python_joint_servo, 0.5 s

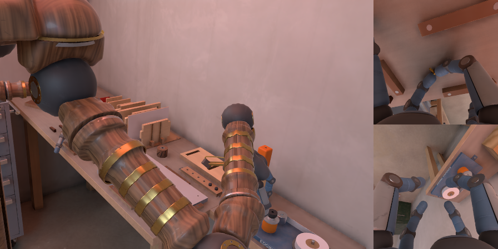R joints 87 66 -93 133 53 -98 56, 539 -432 216, 27 -15 -95, 92 -23 30, 66, tips 0 -43 179, 42 0 178, 0 42 179, -42 0 179. L joints 101 53 -103 109 51 -91 131, 466 540 1, 0 0 -100, 49 -87 0, 4, tips 0 11 163, 145 0 158, 0 -12 163, -144 0 159. Torso joints 453. Base. Camera -194 -890 822, 63 66 -41, 75 -66 10
right.servo_j([1.516, 1.149, -1.615, 2.325, 0.923, -1.718, 0.972])
right.gripper.move(0.066)
right.move_thumb(0.000, -0.043, 0.179)
right.move_index(0.042, 0.000, 0.178)
right.move_middle(0.000, 0.042, 0.179)
right.move_ring(-0.042, 0.000, 0.179)
left.servo_j([1.760, 0.925, -1.804, 1.894, 0.892, -1.587, 2.284])
left.gripper.move(0.004)
left.move_thumb(0.000, 0.011, 0.163)
left.move_index(0.145, 0.000, 0.158)
left.move_middle(0.000, -0.012, 0.163)
left.move_ring(-0.144, 0.000, 0.159)
torso.move(0.453)
base.move(0.000, 0.000, 0.000)

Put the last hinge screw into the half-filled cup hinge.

right.move_index(0.043, 0.000, 0.178)
right.move_middle(0.000, 0.043, 0.179)
right.move_ring(-0.043, 0.000, 0.179)
left.servo_j([1.759, 0.933, -1.785, 1.915, 0.906, -1.610, 2.290])
left.gripper.move(0.000)
left.move_thumb(0.000, 0.009, 0.161)
left.move_index(0.136, 0.000, 0.166)
left.move_middle(0.000, -0.010, 0.162)
left.move_ring(-0.134, 0.000, 0.167)
